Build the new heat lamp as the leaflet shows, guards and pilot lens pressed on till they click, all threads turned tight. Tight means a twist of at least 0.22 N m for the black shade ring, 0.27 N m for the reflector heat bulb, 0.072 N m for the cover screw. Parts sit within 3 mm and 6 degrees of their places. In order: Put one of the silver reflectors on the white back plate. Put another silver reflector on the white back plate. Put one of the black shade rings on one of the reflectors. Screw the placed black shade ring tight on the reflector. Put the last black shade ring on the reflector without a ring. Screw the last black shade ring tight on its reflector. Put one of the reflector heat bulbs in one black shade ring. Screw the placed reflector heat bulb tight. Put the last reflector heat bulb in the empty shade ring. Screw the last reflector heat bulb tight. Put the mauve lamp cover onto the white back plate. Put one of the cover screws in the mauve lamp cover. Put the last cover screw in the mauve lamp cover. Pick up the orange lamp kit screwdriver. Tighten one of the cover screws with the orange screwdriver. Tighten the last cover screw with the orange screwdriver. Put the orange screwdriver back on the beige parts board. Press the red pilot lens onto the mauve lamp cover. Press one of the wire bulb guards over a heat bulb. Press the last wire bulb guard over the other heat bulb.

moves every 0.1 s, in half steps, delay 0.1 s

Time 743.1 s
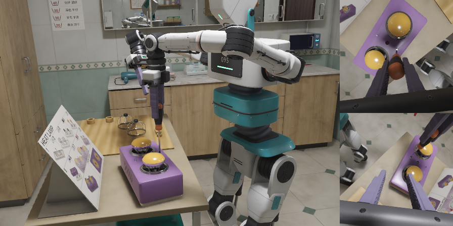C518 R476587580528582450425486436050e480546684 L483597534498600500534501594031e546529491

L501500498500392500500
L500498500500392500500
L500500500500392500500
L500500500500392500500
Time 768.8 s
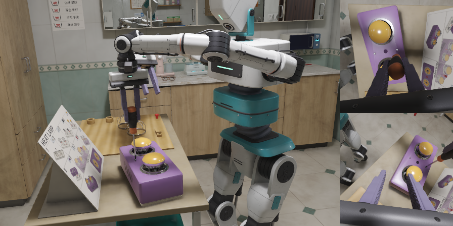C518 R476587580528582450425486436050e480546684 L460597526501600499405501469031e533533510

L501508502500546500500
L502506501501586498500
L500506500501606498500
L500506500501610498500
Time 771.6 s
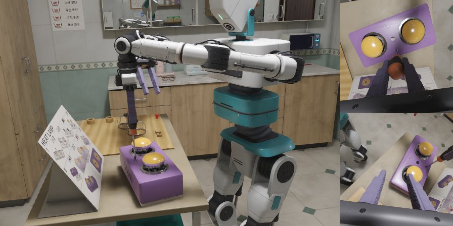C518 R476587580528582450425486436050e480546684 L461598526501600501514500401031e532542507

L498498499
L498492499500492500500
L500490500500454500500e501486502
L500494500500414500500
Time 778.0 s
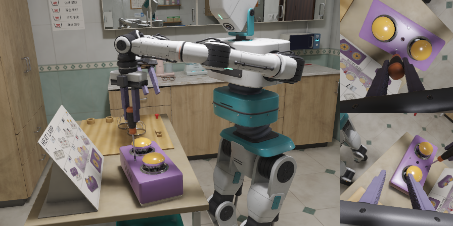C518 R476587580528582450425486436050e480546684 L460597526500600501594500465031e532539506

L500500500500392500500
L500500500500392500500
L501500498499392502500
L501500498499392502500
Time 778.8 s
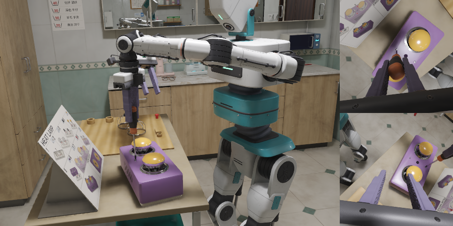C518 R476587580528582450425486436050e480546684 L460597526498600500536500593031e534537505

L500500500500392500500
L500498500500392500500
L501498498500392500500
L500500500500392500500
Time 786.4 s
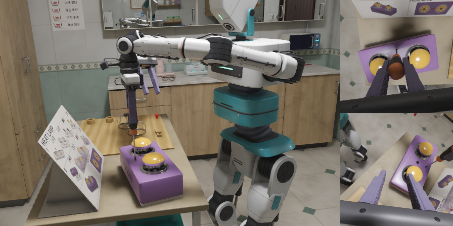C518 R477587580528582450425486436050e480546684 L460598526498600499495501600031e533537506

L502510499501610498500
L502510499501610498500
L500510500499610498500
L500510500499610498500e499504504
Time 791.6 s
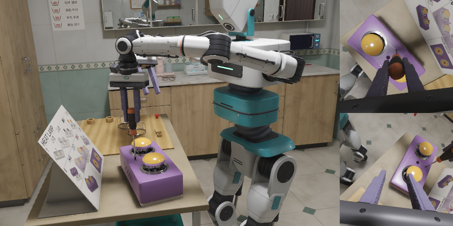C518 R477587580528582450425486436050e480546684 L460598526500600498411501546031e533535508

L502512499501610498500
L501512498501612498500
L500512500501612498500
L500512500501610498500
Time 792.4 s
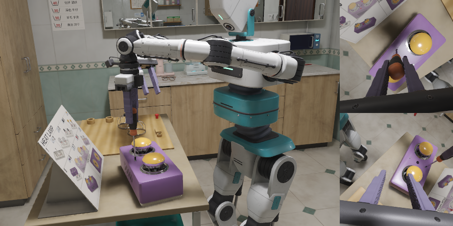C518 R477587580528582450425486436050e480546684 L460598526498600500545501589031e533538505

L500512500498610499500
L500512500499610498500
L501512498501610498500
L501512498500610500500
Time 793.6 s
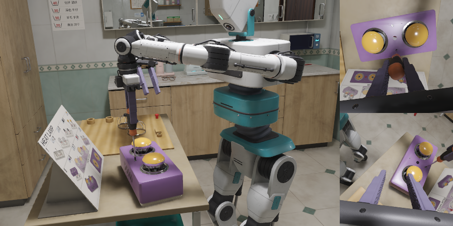C518 R477587580528582450425486436050e480546684 L461598526501600501522500402031e532542506

hold
hold
L500504500
L500498500501494498500
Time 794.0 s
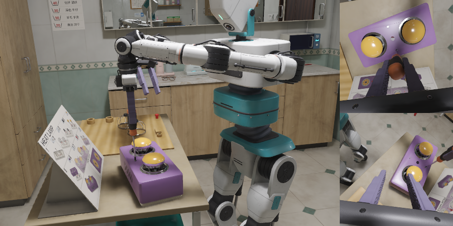C518 R477587580528582450425486436050e480546684 L461598526501600501514500401031e532542507

L500496500501456498500e501492504
L500494500500414500500
L500496500500396500500
L500500500500392500500
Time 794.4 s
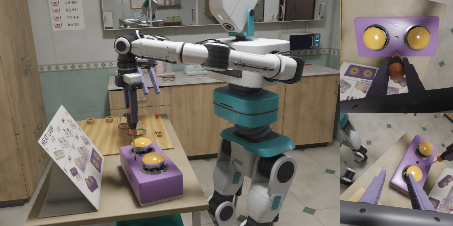C518 R476587580528582450425486436050e480546684 L461598526501600501555500417031e532541507

L500500500500392500500
L500500500500392500500
L500500500500392500500
L500500500500392500500
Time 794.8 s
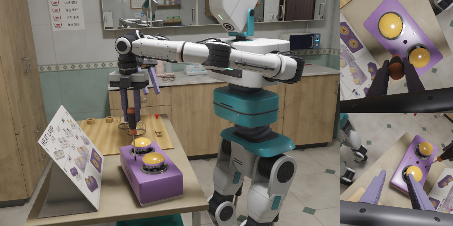C518 R476587580528582450425486436050e480546684 L461598526500600501599500485031e532540506

L500500500500392500500e507486498
L500498500500392500500
L500498500500392500500
L500500500500394500500
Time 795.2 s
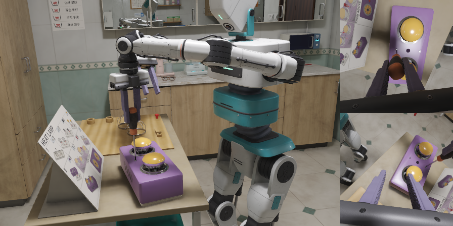C518 R476587580528582450425486436050e480546684 L461598526499600501578500563031e533538506

L500500500500394500500
L500500500500392500500
L500500500500392500500
L501500498500392500500
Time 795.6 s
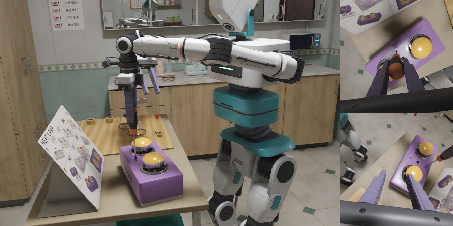C518 R476587580528582450425486436050e480546684 L460598526499600500507500600031e533536506

L501500498500392500500
L500500500498392499500
L500500500498392499500
L502500501500392500500
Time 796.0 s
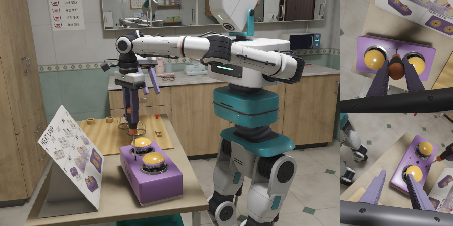C518 R476587580528582450425486436050e480546684 L460598526500600498431501572031e533535507

L502500501500392500500
L500500500500396500500
L500498500500418500500
L500500500500444500500
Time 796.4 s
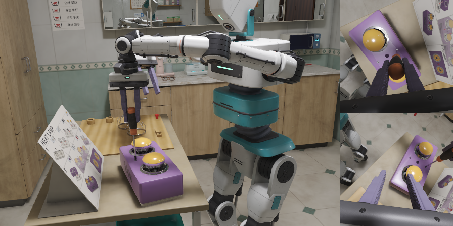C518 R476587580528582450425486436050e480546684 L460598526501600498400501501031e533534509

L502506501500472500500
L502514501500500500500
L502512501501546498500
L500512500501588498500
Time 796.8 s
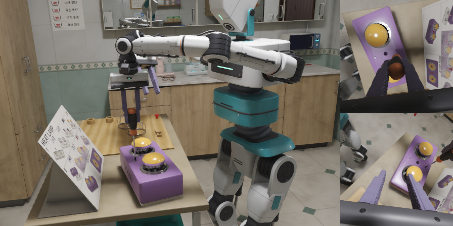C518 R477587580528582450425486436050e480546684 L461598526500600498401500490031e533534509

L500512500501606498500
L500512500501610498500
L500512500501610498500
L500512500501610498500e502506494
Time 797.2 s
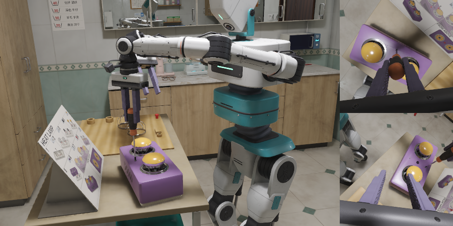C518 R477587580528582450425486436050e480546684 L460598526499600498429500571031e533536507

L500512500501610498500
L500512500501610498500
L501512498501610498500
L502512499501610498500
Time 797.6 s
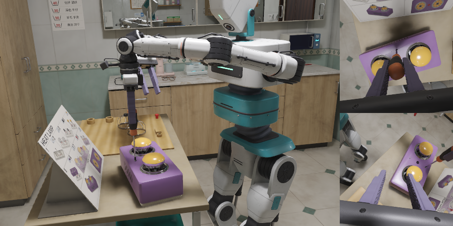C518 R477587580528582450425486436050e480546684 L460599526498600499494501600031e533536506

L502512499501612498500
L500512500499612498500
L500512500499610498500
L501512498501610498500
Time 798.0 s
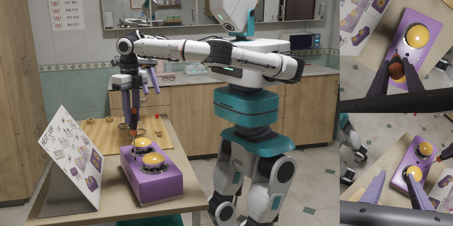C518 R477587580528582450425486436050e480546684 L460599526498600501570501571031e533538505

L501512498501610498500
L501512498500610500500
L502512501498610499500
L500512500498610499500
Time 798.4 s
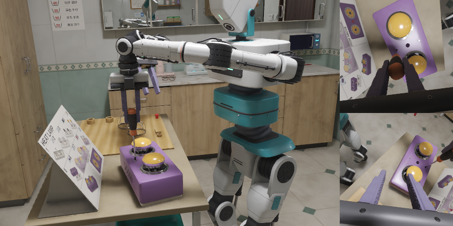C518 R477587580528582450425486436050e480546684 L461599526499600502599501487031e533540505

L501512498501610498500
L501512498501610498500
L500512500500612500500
L500512500500606500500
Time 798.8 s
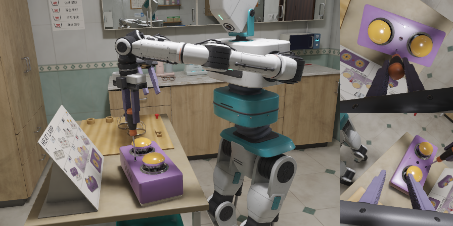C518 R477587580528582450425486436050e480546684 L461599526501600501557501418031e532541506

L498512499501584498500
L498512499501558498500
L500512500500530500500
L500512500500512500500
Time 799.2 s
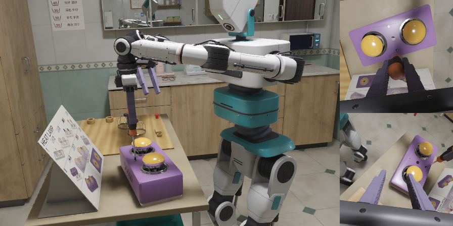C518 R477587580528582450425486436050e480546684 L461599526502600501516500401031e531542507

hold
hold
L500504500
L500498500500492500500
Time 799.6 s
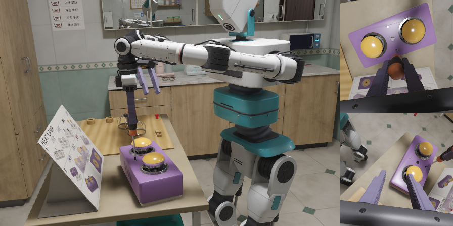C518 R477587580528582450425486436050e480546684 L461599526501600501514500401031e532542507

L500496500500454500500
L500496500500414500500
L500498500500396500500e505486497
L498498499502394501500
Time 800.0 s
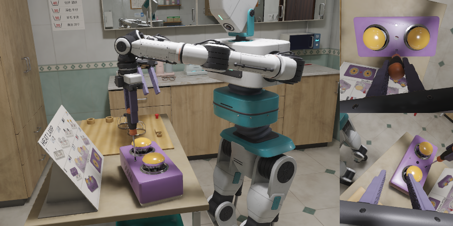C518 R476587580528582450425486436050e480546684 L461598526501600501556500417031e532541507

L500498500502392501500
L500500500500392500500
L500500500500392500500
L500500500500392500500
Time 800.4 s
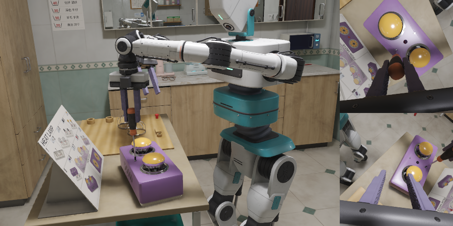C518 R476587580528582450425486436050e480546684 L461598526500600502600500495031e533539506

L498500499500392500500
L500500500500392500500
L500500500500392500500
L500500500500392500500
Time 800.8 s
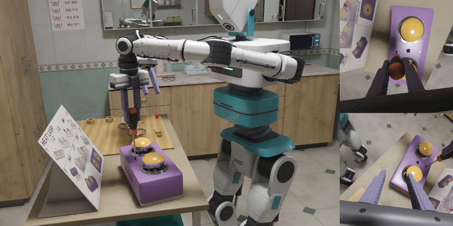C518 R476587580528582450425486436050e480546684 L460598526499600501571500570031e533538505

L500500500500392500500
L500500500500392500500
L500500500500392500500
L502498501501392498500
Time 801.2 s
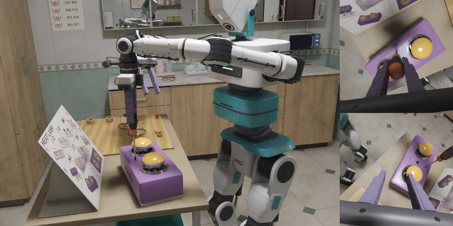C518 R476587580528582450425486436050e480546684 L460598526498600500506501600031e534537506

L502498501501392498500
L501500498498392499500
L500500500498392499500
L501500498498392499500
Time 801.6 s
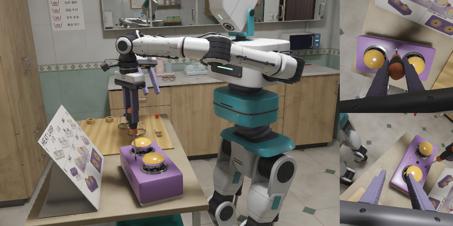C518 R476587580528582450425486436050e480546684 L460598526500600499423501564031e533536508

L502500501500392500500e502488507
L502500501500398500500
L502500501500420500500
L500500500500444500500
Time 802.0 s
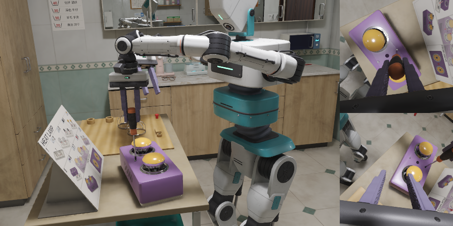C518 R476587580528582450425486436050e480546684 L461598526501600499400501502031e533534509

L500508500500472500500
L500514500500500500500
L502512501501544498500
L500512500501588498500
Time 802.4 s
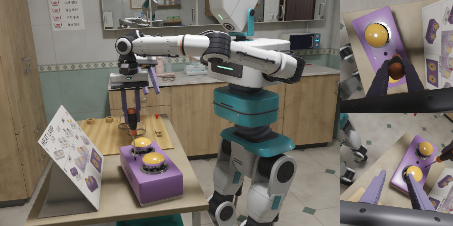C518 R477587580528582450425486436050e480546684 L461599526500600498400500497031e533534509

L500512500501606498500
L500512500501610498500
L500512500501610498500
L500512500501610498500
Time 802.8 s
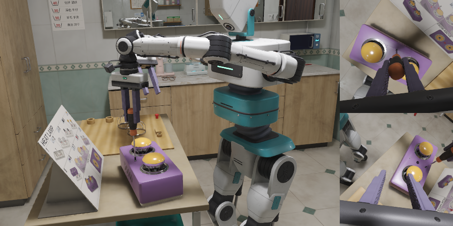C518 R477587580528582450425486436050e480546684 L460599526499600498422501563031e533535508

L501514498501612498500
L501514498501612498500
L501512498501610498500
L500512500501610498500
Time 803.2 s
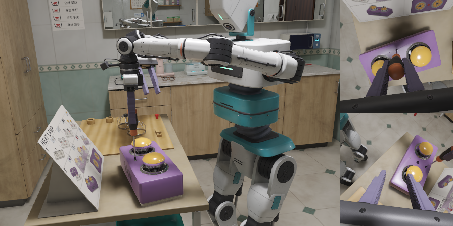C518 R477587580528582450425486436050e480546684 L460599526498600499495501600031e533537506

L502512501501610498500
L502514501499610498500
L501512498501610498500
L501512498501610498500
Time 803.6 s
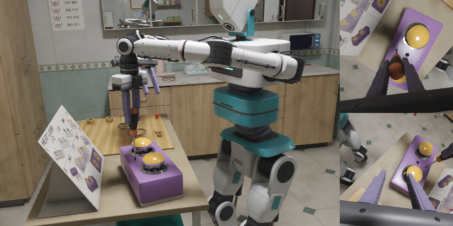C518 R477587580528582450425486436050e480546684 L460599526498600501577501564031e533539505

L501512498501610498500
L501514498498612499500
L500514500498612499500
L501514498500610500500
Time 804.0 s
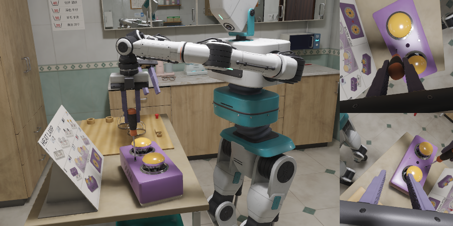C518 R477587580528582450425486436050e480546684 L461599526499600502599501487031e533541505

L501514498501612498500
L500514500500612500500
L500514500498612499500
L500514500500610500500
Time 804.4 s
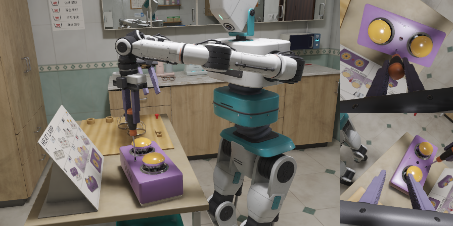C518 R477587580528582450425486436050e480546684 L461599526501600501558501419031e532542506

L498514499501588498500
L498514499501562498500
L500514500500536500500
hold
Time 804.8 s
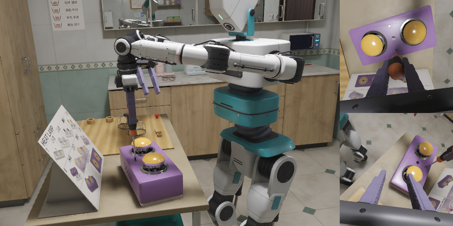C518 R477587580528582450425486436050e480546684 L461599526501600501519501402031e531542507

hold
L498514499501508498500
hold
hold
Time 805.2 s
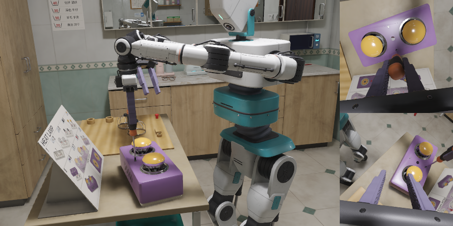C518 R477587580528582450425486436050e480546684 L461599526502600501517501401031e532542507

L499514502500500500500
L500514500500494500500
L500514500500494500500
hold
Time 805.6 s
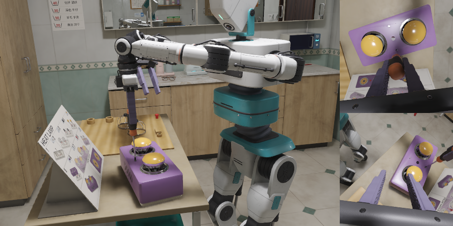C518 R477587580528582450425486436050e480546684 L461599526501600501520500402031e532542507

hold
L498502499
L498492499
L500484500
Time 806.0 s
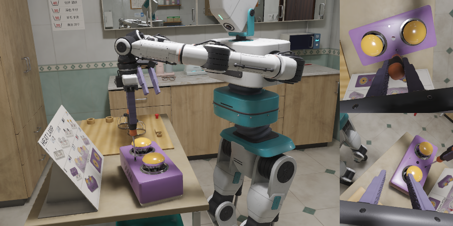C518 R476587580528582450425486436050e480546684 L461598526502600501520500402031e532542507

L500478500500496500500
L500486500500476500500
L500496500500454500500
L500500500500444500500e505490497
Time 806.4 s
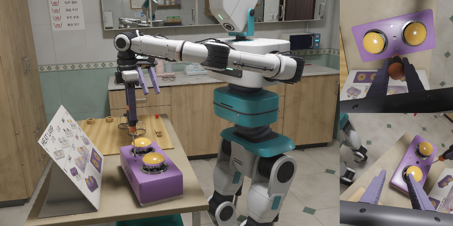C518 R476587580528582450425486436050e480546684 L461595526501600501538500408031e532540508

L500500500500448500500
L500500500500468500500
hold
hold
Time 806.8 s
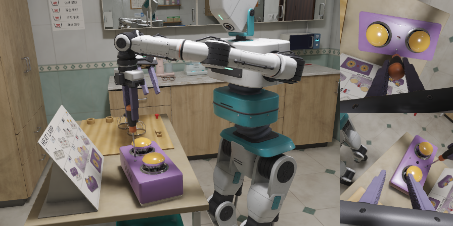C518 R476587580528582450425486436050e480546684 L461595526501600501560500420031e532539507

L500476500
L502452501
L511440507505500505500
L521440514510500511500
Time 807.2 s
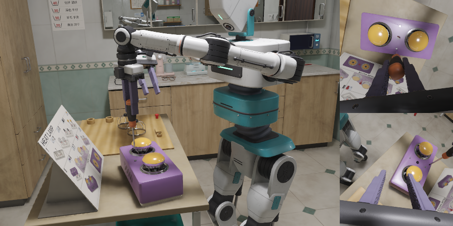C518 R476587580528582450425486436050e480546684 L461587527499600503560502420031e533535507

L536450522515500514500
L546464535518500519500
L556478546521500522500
L562492556525500523500
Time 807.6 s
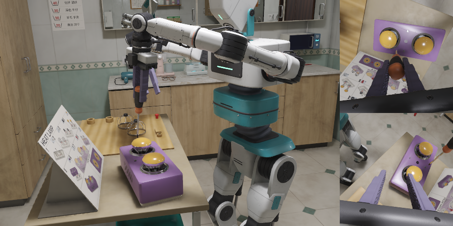C518 R476587580528582450425486436050e480546684 L469579533486598512559518421031e542532494

L561510564527500524500
L556524571525502523500
L548536577525502523500
L536542580524500525500
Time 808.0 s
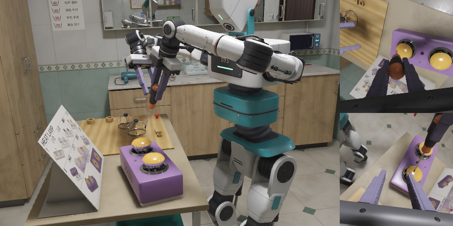C518 R476587580528582450425486436050e480546684 L483583549466589532552546428031e557540475

L521546582524500525500e519542476
L505546582525502523500e503540490
L493538573521502520500e489540501
L487528555517502515500
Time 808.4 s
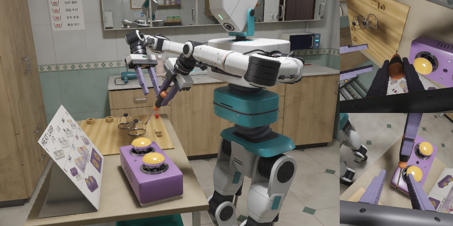C518 R476587580528582450425486436050e480546684 L485592566451574546541566437031e559549472

L489516532510500509500
L494506513
hold
hold
